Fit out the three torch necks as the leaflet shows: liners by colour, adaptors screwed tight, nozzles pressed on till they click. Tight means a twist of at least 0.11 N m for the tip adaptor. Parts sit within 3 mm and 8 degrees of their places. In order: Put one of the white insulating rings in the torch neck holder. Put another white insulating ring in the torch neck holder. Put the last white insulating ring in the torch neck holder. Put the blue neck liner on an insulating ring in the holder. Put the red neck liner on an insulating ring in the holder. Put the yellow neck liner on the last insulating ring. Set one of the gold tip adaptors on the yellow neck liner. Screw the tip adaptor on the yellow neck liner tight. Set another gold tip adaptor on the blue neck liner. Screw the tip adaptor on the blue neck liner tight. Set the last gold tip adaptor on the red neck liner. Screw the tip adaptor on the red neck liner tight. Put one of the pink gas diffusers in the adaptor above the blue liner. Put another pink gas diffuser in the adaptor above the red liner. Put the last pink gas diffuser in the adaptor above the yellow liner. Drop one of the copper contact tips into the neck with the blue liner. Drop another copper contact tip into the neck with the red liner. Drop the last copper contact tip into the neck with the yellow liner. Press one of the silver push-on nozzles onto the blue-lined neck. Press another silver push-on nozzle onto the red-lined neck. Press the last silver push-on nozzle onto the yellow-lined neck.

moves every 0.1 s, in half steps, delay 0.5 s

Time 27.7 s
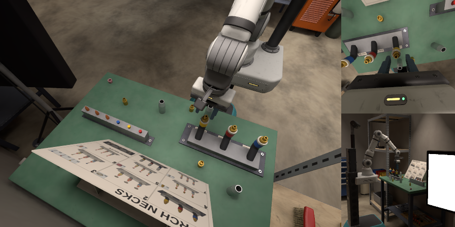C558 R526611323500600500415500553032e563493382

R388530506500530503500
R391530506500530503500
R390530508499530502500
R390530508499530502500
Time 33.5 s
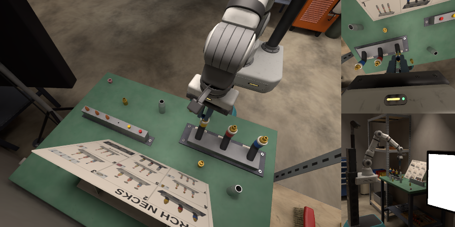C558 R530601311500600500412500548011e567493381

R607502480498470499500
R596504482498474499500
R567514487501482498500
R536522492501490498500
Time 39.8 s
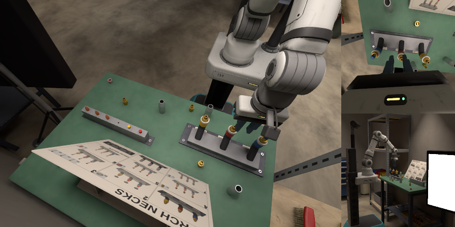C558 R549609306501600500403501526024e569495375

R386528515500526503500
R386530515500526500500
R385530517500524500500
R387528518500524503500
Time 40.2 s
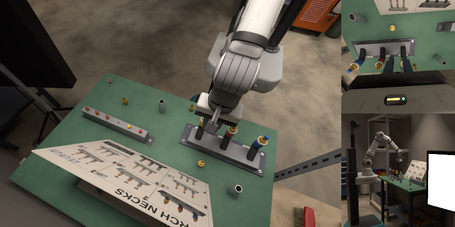C558 R525614309501600500410501543024e558499372

R388528516500524503500
R394530516499524502500
R403532513500522500500
R430532510502516501500
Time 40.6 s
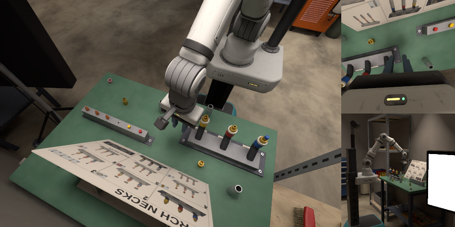C558 R502620313501600500419501558024e545505369

R458528506500508503500
R482516501499504502500
hold
R500500500
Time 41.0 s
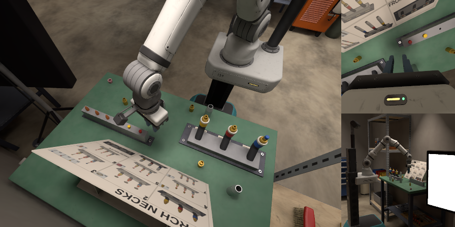C558 R479626316501600500430501571024e531514367

hold
hold
hold
hold
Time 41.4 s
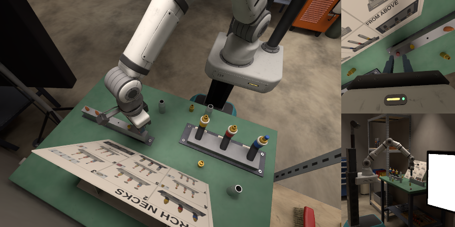C558 R471630317500600500434500575024e527518366

R500514500
R500528500
R501534498
R501530498
R502518501
hold
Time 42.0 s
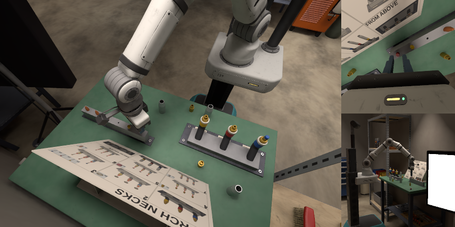C558 R472631317500600500434500575024e527518366

hold
R500500500500500500477
hold
hold
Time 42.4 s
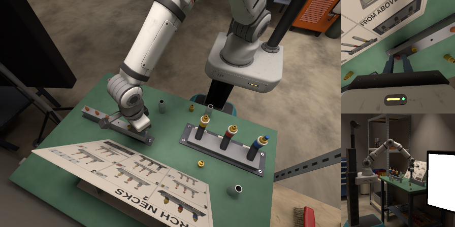C558 R472637317500600500434500575024e525521364

hold
hold
hold
hold
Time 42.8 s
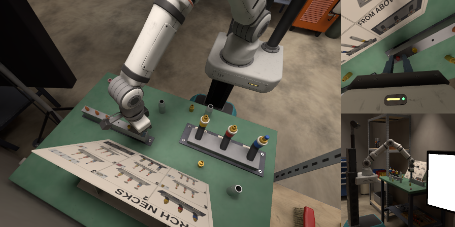C558 R472637317500600500434500575020e525521364

hold
R500480500
R500462500
R500440500
R503432500
R516424499500496500500
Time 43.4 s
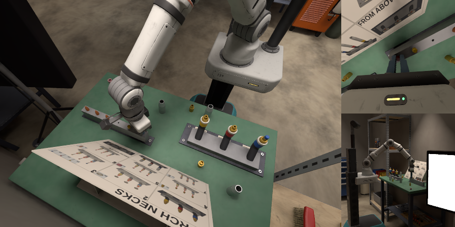C558 R472637317500600500434500575011e525521364

R534424498500492500500
R565432496500486500500
R588446496500482500500
R604456495500480500500
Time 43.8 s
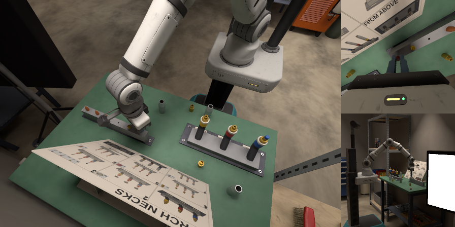C558 R472629317500600500434500575011e528516367

R606458494501480498500
R606460494501478498500
R605462493501478498500
R606462494501478498500
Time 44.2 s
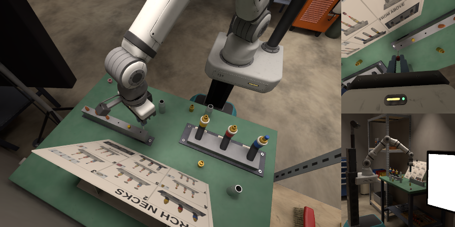C558 R481615317500600500429500571011e539506371

R606462494501480498500
R606466494500478500500
R609472494498478499500
R611482495500478497500
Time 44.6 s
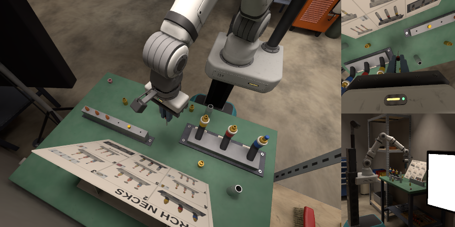C558 R503606315499600500419500559011e553498377

R609490494501478498500
R606498492501478498500
R598504493500480500500
R568514496498486499500
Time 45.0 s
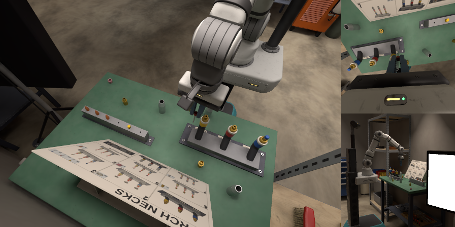C558 R525599314499600500411499546011e565492383

R538522499
R513518500501498498500
hold
hold
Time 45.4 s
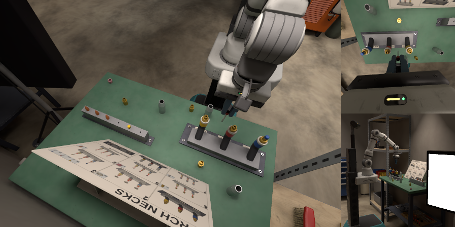C558 R547598313499600500405499531011e573490386

hold
hold
hold
hold
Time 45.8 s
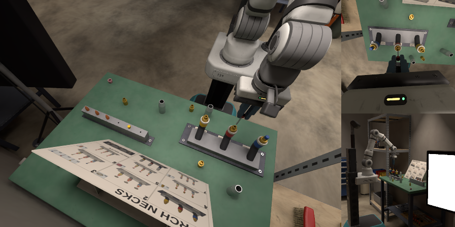C558 R554601312500600500404500527011e574491385

R500502500
R501506498
R501510498
R500512500
R502512501
R500510500
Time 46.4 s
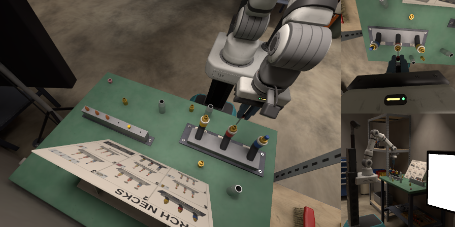C558 R554601312500600500404500527011e574491385

R500510500
R499512502
R500512500
R500512500
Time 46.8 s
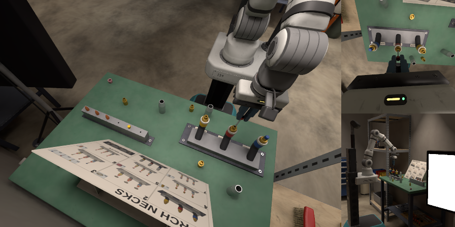C558 R554603312500600500404500527011e574491384

R500510500
R500510500
R500510500
R500512500
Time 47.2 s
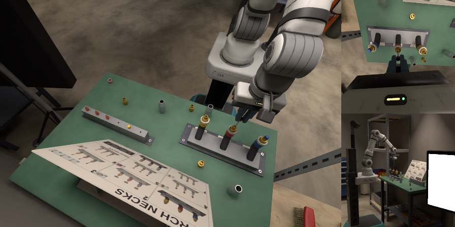C558 R554606312500600500404500527011e574491382

R502512501
R502510501
R500510500
R498510499
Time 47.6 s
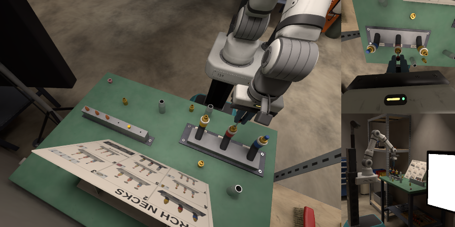C558 R554608312500600500404500527011e573492381

R499512502
R500512500
R500510500
R500510500
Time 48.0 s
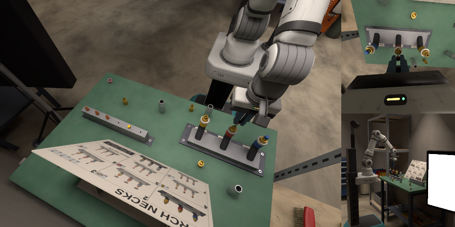C558 R554610312500600500404500527011e573492380

R502510501
R502512501
R500512500
R499512502
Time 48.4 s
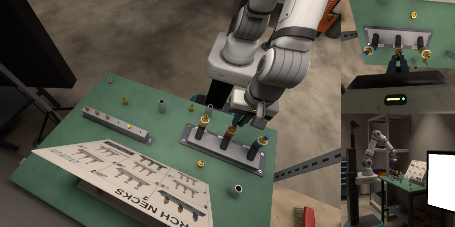C558 R554613312500600500404500527011e572493378

R500508500
R500504500
hold
hold
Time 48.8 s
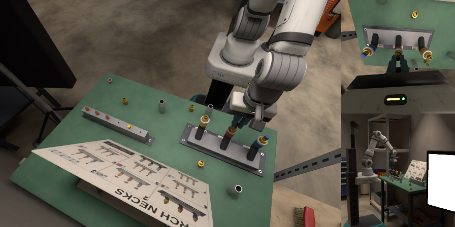C558 R554615312500600500404500527011e572494377

R500498500500500500513
hold
hold
hold
hold
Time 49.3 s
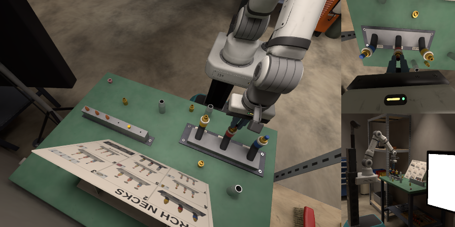C558 R554616312500600500404500527011e572494376

hold
R499480502
R492462501
R462456504498508499500
R427466508500516500500
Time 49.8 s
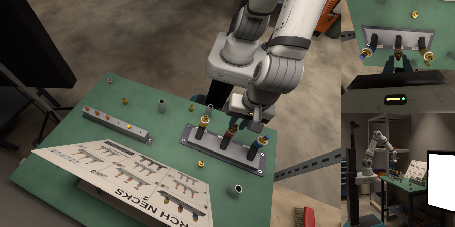C558 R554616312500600500404500527024e572494376

R398484509500520500500
R387502511500522500500
R383514513500524500500
R380520513500524500500
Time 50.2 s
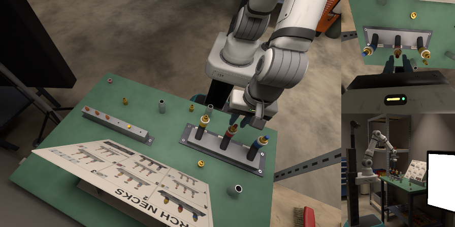C558 R551610313500600500404500529024e572493380

R383524513500522503500
R384528511500522503500
R384532511500524503500
R384534511500524500500
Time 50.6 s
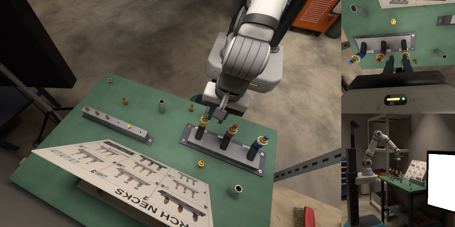C558 R529609315501600500410501543024e563494379

R386534512500522500500
R386534512499522502500
R386532512500522503500
R387532511500522503500
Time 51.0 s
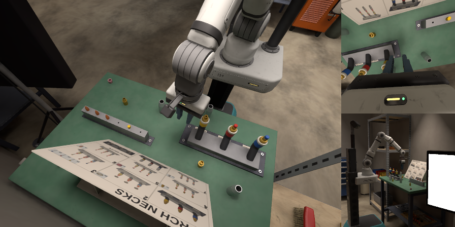C558 R506614317500600500418500557024e551500374

R393534510500522500500
R403536510500520500500
R428534509499514502500
R456530505500508503500
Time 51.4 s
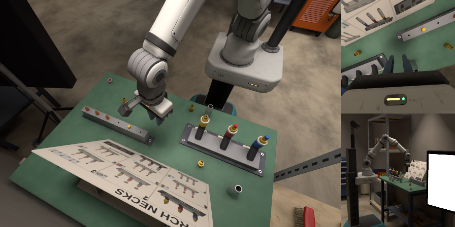C558 R482621320500600500428500570024e536508371

R483516502
R494506501499502502500
R500500500
hold
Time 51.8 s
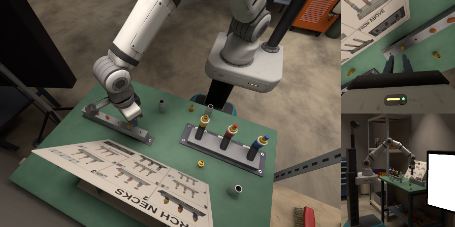C558 R462628322501600500438501579024e523519369

hold
hold
hold
R500514500
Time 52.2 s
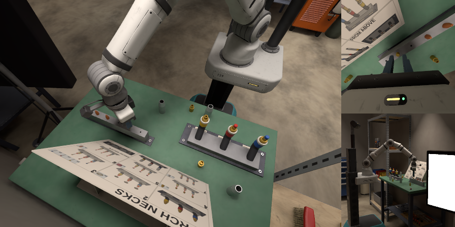C558 R460630323500600500440500580024e521521369

R501528498
R503536500
R500530500
R500518500
R500506500
hold
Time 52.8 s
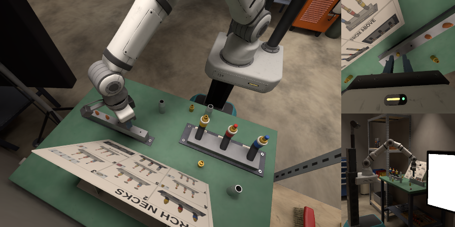C558 R460632322500600499440500580024e521522368

R502498501500500500477
hold
hold
hold
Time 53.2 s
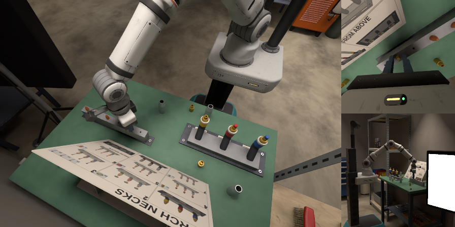C558 R460637322500600500440500580024e519524367

hold
hold
hold
hold
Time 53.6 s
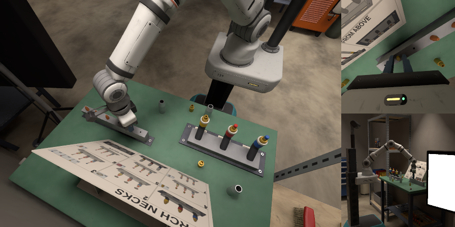C558 R460637322500600500440500580014e520524367

R500482500
R500462500
R500442500
R502430501
R514424501501498498500
R533422500501494498500
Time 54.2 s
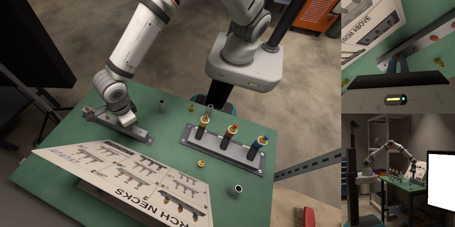C558 R460636322500600500440500580011e520523367

R563434499500488500500
R590448500500484500500
R606458502500482500500
R607462500501482498500
